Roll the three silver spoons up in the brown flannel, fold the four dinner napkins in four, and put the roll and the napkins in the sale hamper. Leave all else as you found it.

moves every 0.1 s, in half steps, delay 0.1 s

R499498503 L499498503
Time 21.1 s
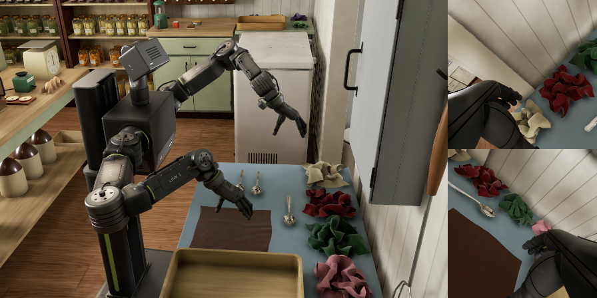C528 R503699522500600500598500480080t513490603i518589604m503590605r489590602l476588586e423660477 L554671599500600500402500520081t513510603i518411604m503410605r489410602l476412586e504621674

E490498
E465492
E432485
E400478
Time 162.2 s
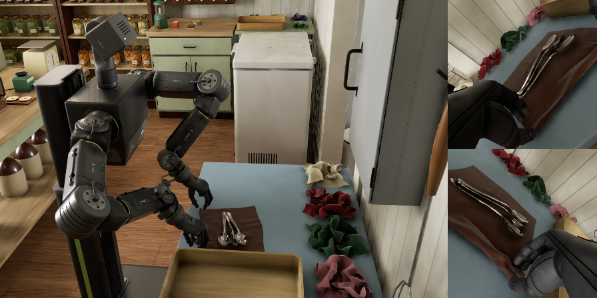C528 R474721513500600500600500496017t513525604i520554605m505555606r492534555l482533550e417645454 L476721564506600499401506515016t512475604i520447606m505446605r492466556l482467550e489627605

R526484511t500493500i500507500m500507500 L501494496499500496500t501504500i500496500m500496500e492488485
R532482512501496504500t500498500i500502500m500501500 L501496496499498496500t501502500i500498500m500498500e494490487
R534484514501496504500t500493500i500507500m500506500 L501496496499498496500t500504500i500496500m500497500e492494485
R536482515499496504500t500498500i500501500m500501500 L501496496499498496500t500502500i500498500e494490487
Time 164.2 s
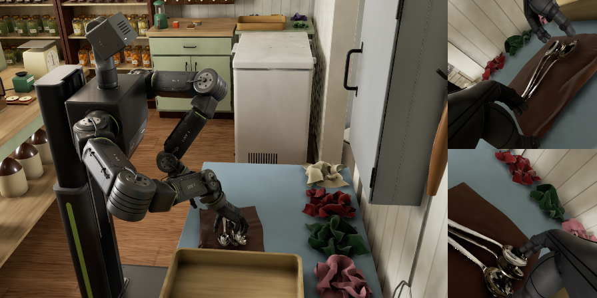C528 R500716522486599499599514504070t512498605i520581606m505580606r492534555l482533550e443641463 L477720561510599499401511513037t512486604i520436606m505436605r492466556l482467550e487625600

R517508508t500492498i500507498m500508499
R513508506m500506499
R507510505t500496499
R503512504i500502500
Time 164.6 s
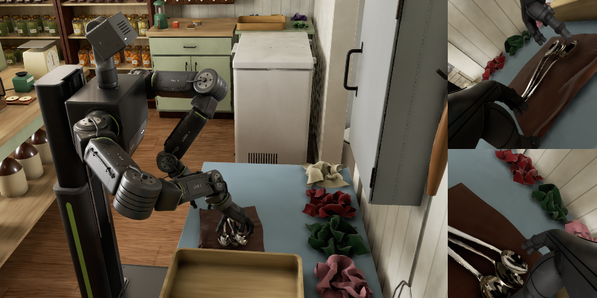C528 R503718523485599499599515504080t513491603i520588604m506588605r492534555l482533550e446641465 L477720561510599499401511513037t512486604i520436606m505436605r492466556l482467550e487625600

R500516502
R498518502
R498520502
R498520502
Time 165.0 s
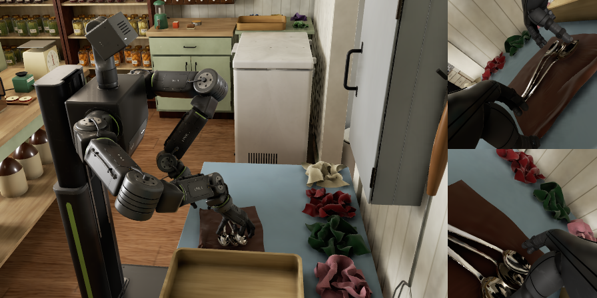C528 R503720523485599500599515505080t512490603i520589604m506589605r492534555l482533550e447642465 L477720561510599499401511513037t512486604i520436606m505436605r492466556l482467550e487625600

R498520502
R498516500
R498514500500500498500
R496510501499500496500
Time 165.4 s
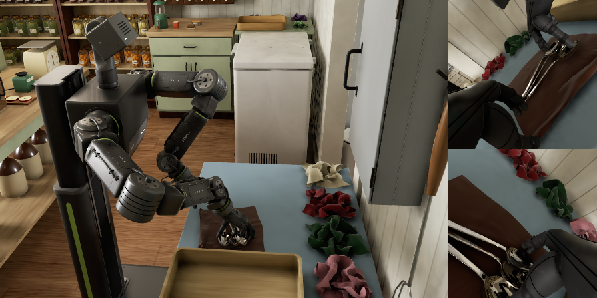C528 R503723523485599499599515505080t512490603i520589604m506589605r492534555l482533550e448644466 L477720561510599499401511513037t512486604i520436606m505436605r492466556l482467550e487625600

R492508501499500492500
R490506501500500488500
R488506502500500484500
R488506502502500482500
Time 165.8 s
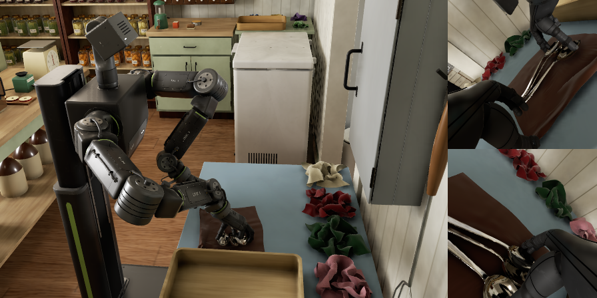C528 R503725523489599499599511505080t512490603i520589604m506589605r492534555l482533550e447646465 L477720561510599499401511513037t512486604i520436606m505436605r492466556l482467550e487625600

R488504504500500484500
R490502503500500486500
R492500503
hold
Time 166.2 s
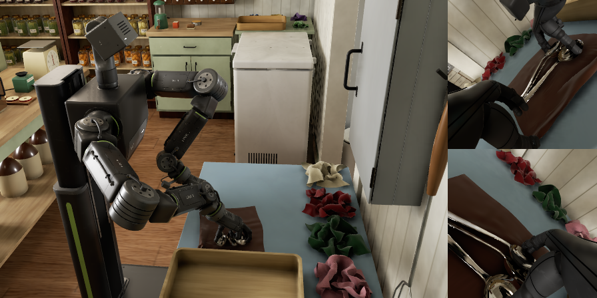C528 R502726523497600500600503505080t512490603i520589604m506590605r492534555l482533550e444648464 L477720561510599499401511513037t512486604i520436606m505436605r492466556l482467550e487625600

hold
hold
hold
R498496502501500506500
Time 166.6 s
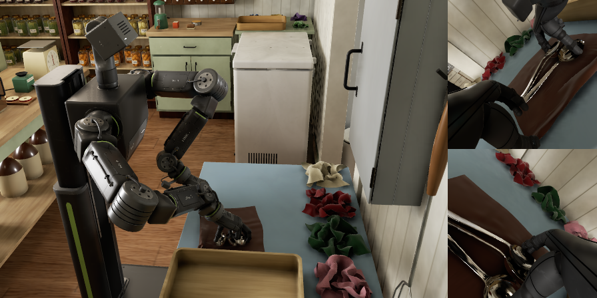C528 R501726523499600500600501505080t512490603i520589604m506590605r492534555l482533550e443649464 L477720561510599499401511513037t512486604i520436606m505436605r492466556l482467550e487625600

R500494502499500510500e513484504
R500492502500500516500
R500490502498500518500
R500490502500500518500
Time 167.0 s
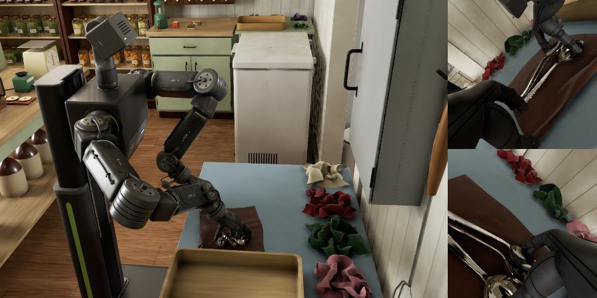C528 R501725523493600500600507505080t512490603i520589604m506590605r492534555l482533550e444647464 L477720561510599499401511513037t512486604i520436606m505436605r492466556l482467550e487625600

R498490502500500516500
hold
R494496501499500506500
R490498501
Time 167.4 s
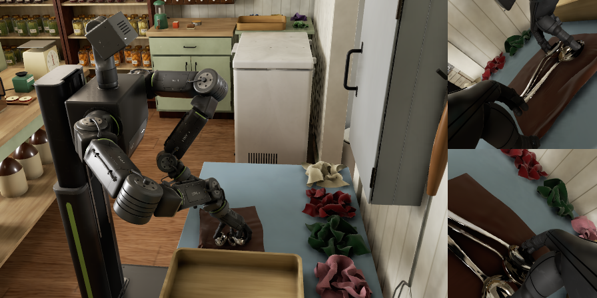C528 R501724523485599500599515505080t512490603i520589604m505590605r492534555l482533550e446645465 L477720561510599499401511513037t512486604i520436606m505436605r492466556l482467550e487625600

R486498502
R484498502
R484498502
R484498502
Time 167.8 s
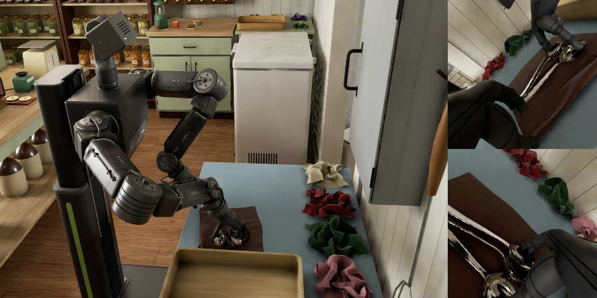C528 R499724523485599499599515505080t512490603i520589604m505590605r492534555l482533550e446645465 L477720561510599499401511513037t512486604i520436606m505436605r492466556l482467550e487625600

hold
R490500501499500496500
R492502501501500492500
R494506501500500486500
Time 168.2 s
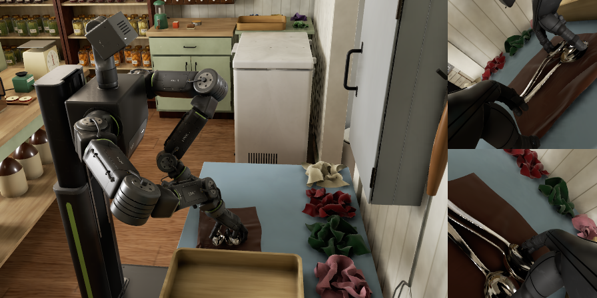C528 R498724523485599499599515505080t512490603i520590604m506590605r492534555l482533550e445645464 L477720561510599499401511513037t512486604i520436606m505436605r492466556l482467550e487625600

R494506501502500482500
R494508503501500480500
R494506503502500482500i500499500
hold
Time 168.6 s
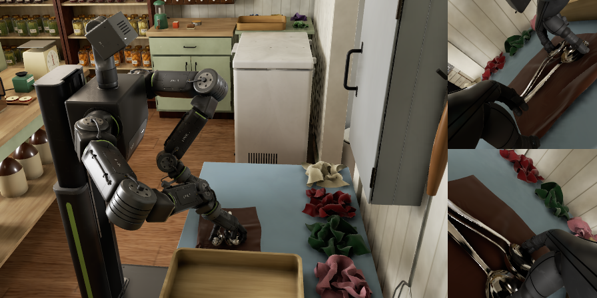C528 R498725523494600500600506505080t512490603i520590604m506590605r492534555l482533550e442647463 L477720561510599499401511513037t512486604i520436606m505436605r492466556l482467550e487625600

hold
hold
hold
hold
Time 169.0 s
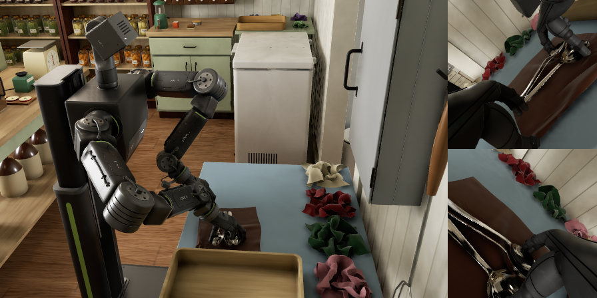C528 R497726523498600501600502505080t512489603i520589604m506590605r492534555l482533550e441649462 L477720561510599499401511513037t512486604i520436606m505436605r492466556l482467550e487625600

R500498502t500502501i500498501m500498500
R502500502t500503501i500496501m500496500
R504500501498500498500i500495502m500498501
R506500501t500507502i500493502m500497501r500500499l500500499
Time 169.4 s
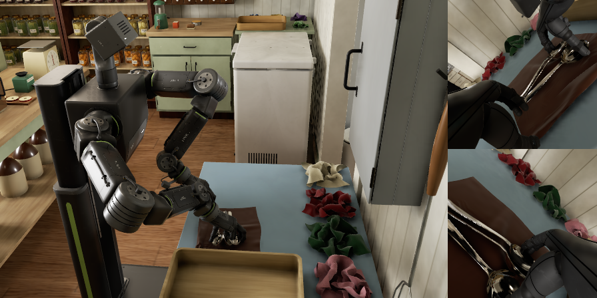C528 R498726523498600501600502505080t512491604i520587605m505587605r492534555l482533550e441649463 L477720561510599499401511513037t512486604i520436606m505436605r492466556l482467550e487625600

Rt500512503i500491502m500494501r500500497l501500498
R504498501t500508502i500494500m500496500
Rt500508502i500495500m500495500l501500498
R502498502500500498500t500501500i500500499m500499500r500500498l500500498
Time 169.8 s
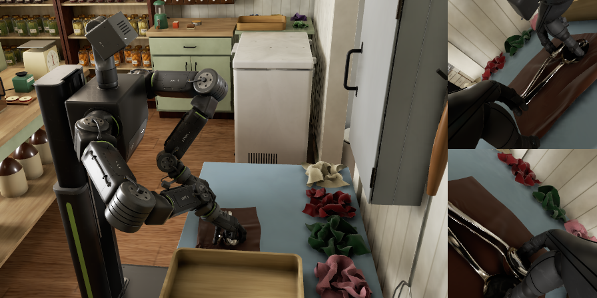C528 R499726523499600500600501505068t512499606i520578606m505582606r492534553l482533548e442649463 L477720561510599499401511513037t512486604i520436606m505436605r492466556l482467550e487625600

Rt500502500i500498500m500498500r500500498l500500498
Rr500500498l500500498
Rt500502500i500498500m500498500r500501498l500501499
R500498500500500498500t501503500i500498500l500501499
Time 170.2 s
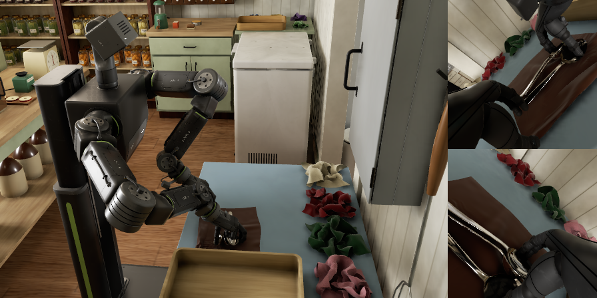C528 R499726523499600500600501505066t512500606i520577606m505580606r492533551l482533546e442649463 L477720561510599499401511513037t512486604i520436606m505436605r492466556l482467550e487625600

Ri500498500
Ri500498500m500499500r500501499
R500500502500500498500t500503500i500498500m500498500
Rt500503500i500498500
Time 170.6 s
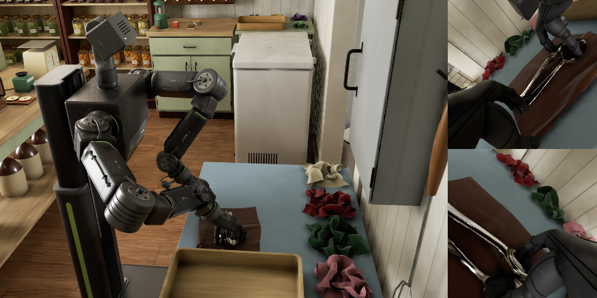C528 R499726523500600500600500505063t513502606i520575606m505579606r492535549l482534545e442649463 L477720561510599499401511513037t512486604i520436606m505436605r492466556l482467550e487625600

R498500502499500496500t500503500i500498500
Rt500504500i500498500m500499500e502496500
R496498503i500498500m500498500
R496498503i500497500
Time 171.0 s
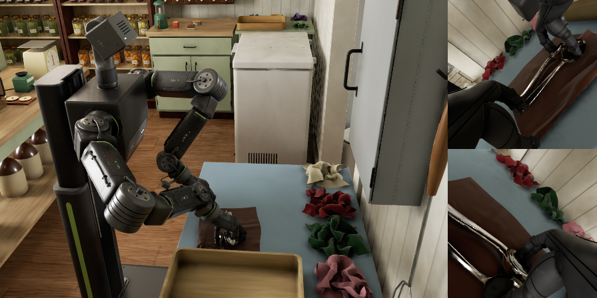C528 R499726523501600500600499505060t512503605i520574606m505577606r492535549l482534545e441649463 L477720561510599499401511513037t512486604i520436606m505436605r492466556l482467550e487625600

R494500503499500496500t501504500
R494500501i500497500m500498500
R492500501t501504500
R494500501499500496500t500504500i500497500m500498500
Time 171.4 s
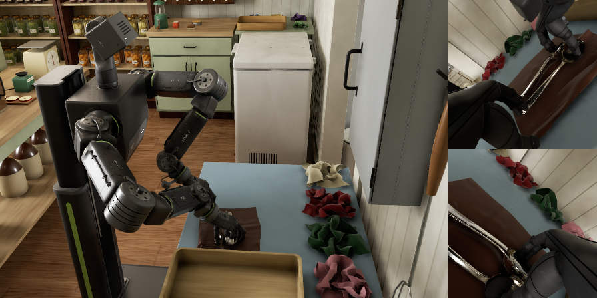C528 R499726523502600499600498505055t512505605i520572606m505575606r492535549l482534545e441649463 L477720561510599499401511513037t512486604i520436606m505436605r492466556l482467550e487625600

Rt500505499i500496499m500497499
R496500503t500507499i500495499m500496499
Rt501510499i500494499m500495499r500501499l500500499
Rt501512499i499492499m500494499
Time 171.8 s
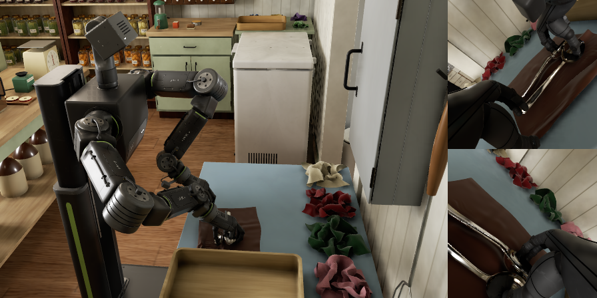C528 R498726523503600499600497505049t512508605i520569605m505571605r492535549l482534545e441649462 L477720561510599499401511513037t512486604i520436606m505436605r492466556l482467550e487625600

Ri499491499m500494499r500501498l500501498
Rt501512499i499491500m500494500
Rt501512499i500492500
Rm500497500
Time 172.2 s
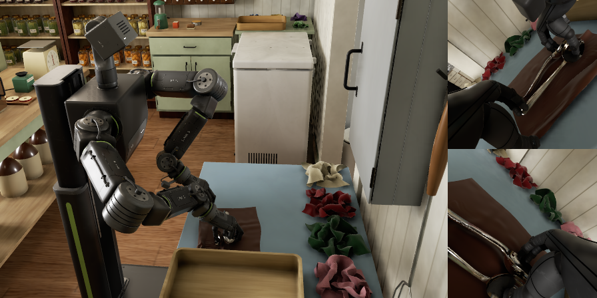C528 R498725523503600499600497505043t512510604i520566605m505566605r492536547l482535543e441649462 L477720561511599499401511513037t512486604i520436606m505436605r492466556l482467550e487625600

Rt501513498i500492499m500496499
Rt500497500i500503500m500500501r500498506l501498505
R498498502t500487501i500510501m500506501
R498498502502500500500t500487502i500508501m500505501
